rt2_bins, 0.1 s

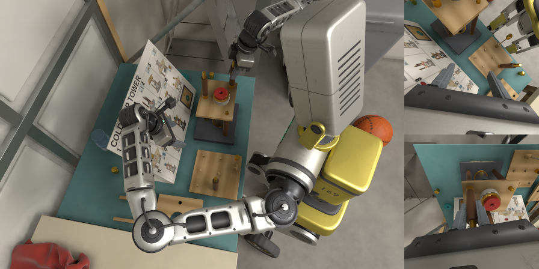R 367 -146 267, 22 15 -96, -57 82 0, 21. L 414 144 227, -25 -39 -88, -84 55 0, 76. Base. Camera 112 405 971, 28 -36 -89, -85 -53 -5

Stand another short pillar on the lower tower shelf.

0 128 128 128 128 128 128 153 128 128 128 128 128 128 79 128 128 128
